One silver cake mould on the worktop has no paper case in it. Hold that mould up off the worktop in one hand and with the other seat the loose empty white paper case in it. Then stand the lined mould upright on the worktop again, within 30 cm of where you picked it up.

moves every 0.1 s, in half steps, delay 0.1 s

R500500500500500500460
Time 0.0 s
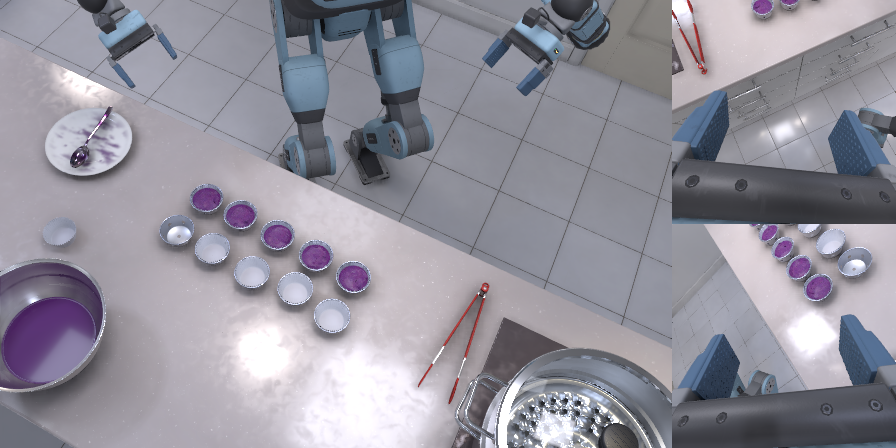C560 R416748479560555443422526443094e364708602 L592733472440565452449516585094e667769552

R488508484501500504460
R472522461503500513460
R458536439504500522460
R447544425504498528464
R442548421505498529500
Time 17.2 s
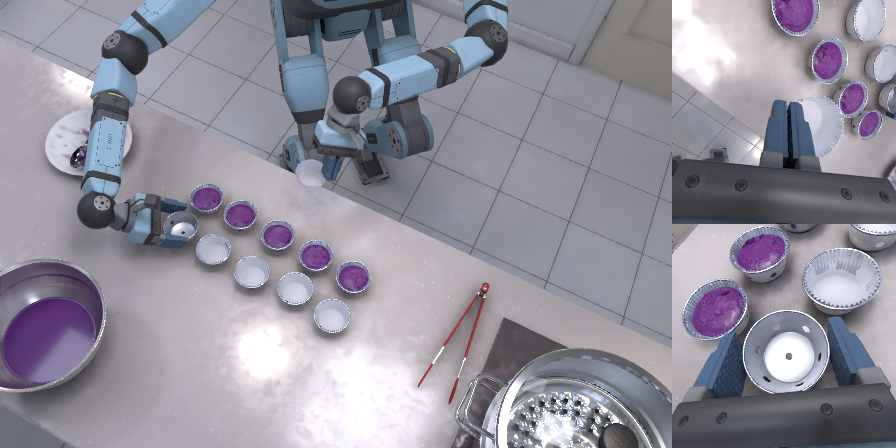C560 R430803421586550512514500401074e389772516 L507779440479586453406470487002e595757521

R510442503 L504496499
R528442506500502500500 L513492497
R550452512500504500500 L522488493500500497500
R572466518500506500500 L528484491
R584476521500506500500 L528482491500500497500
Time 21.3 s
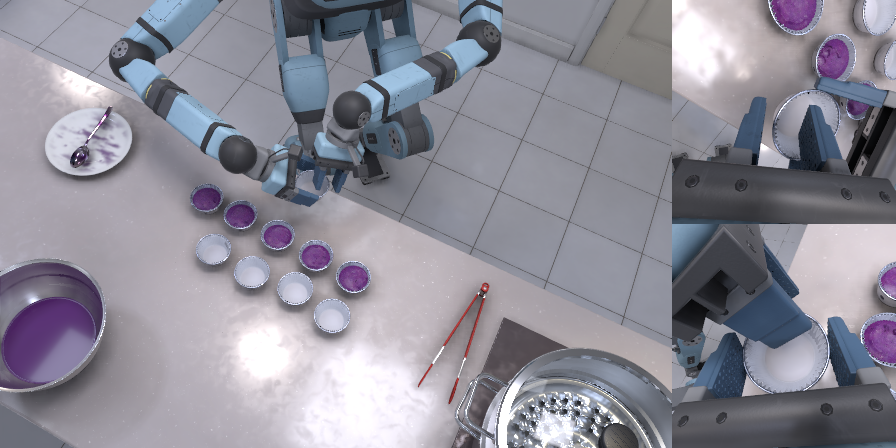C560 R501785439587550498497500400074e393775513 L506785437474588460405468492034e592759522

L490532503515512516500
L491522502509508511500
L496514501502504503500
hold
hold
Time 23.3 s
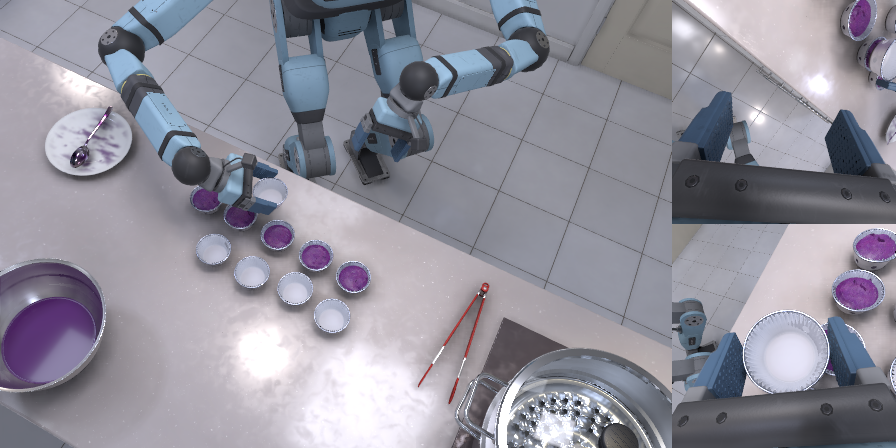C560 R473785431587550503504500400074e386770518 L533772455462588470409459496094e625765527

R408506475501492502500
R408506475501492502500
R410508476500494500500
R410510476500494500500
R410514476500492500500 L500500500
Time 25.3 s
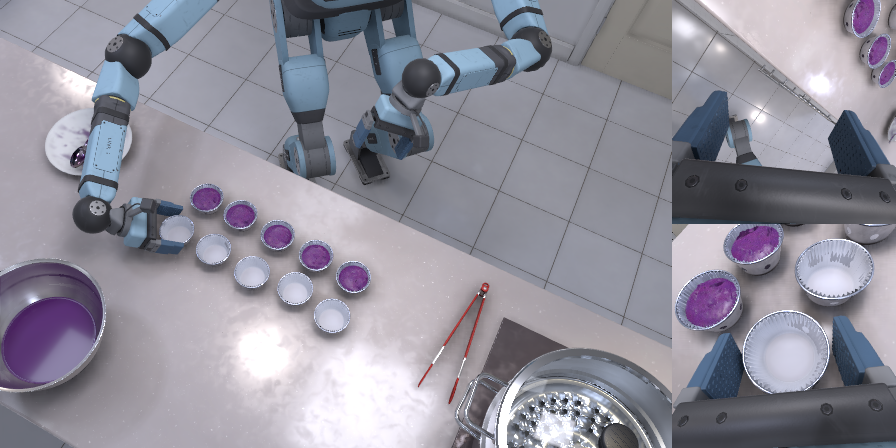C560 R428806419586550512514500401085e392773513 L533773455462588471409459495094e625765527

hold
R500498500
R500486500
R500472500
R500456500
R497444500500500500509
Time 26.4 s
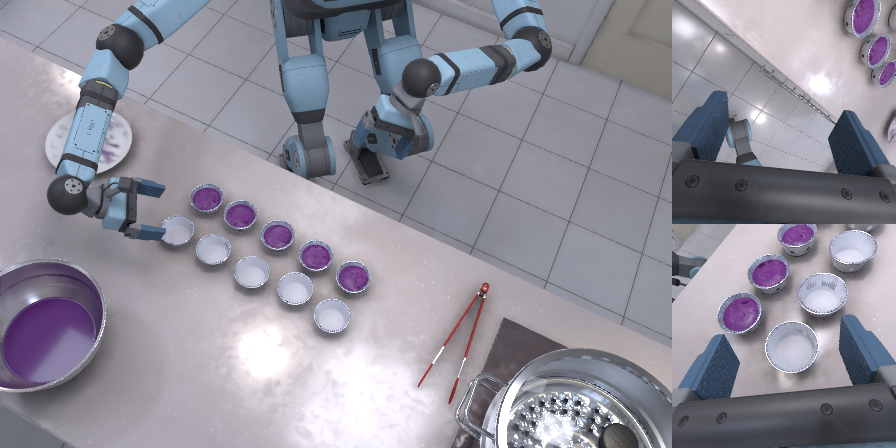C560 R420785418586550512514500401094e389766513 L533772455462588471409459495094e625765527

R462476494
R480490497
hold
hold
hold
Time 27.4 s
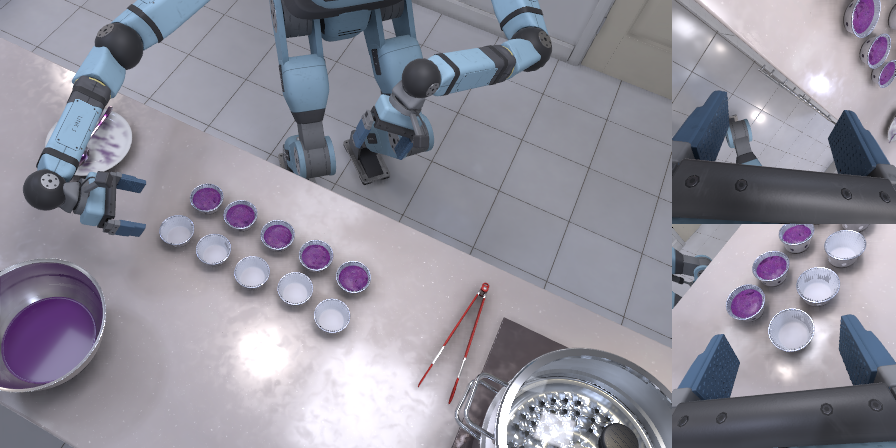C560 R413781417586550512514500401094e389762510 L533773455462588471409459495094e625765527

hold
hold
hold
hold
hold
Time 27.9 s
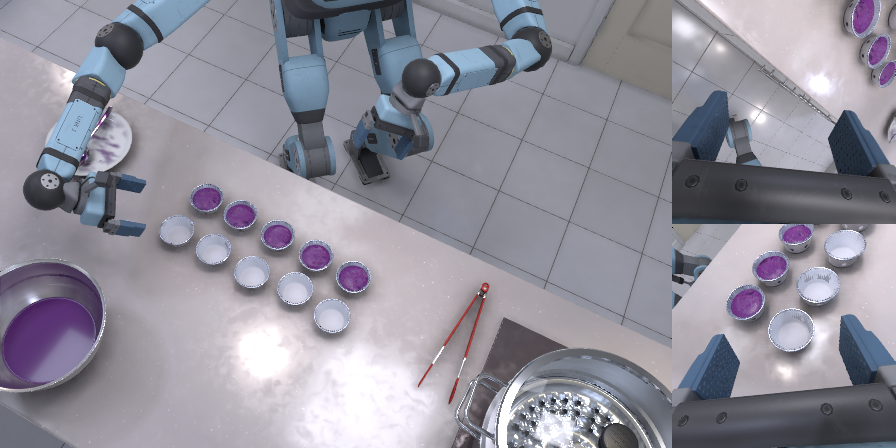C560 R413781417586550512514500401094e389762510 L533773455462588471409459495094e625765527

done
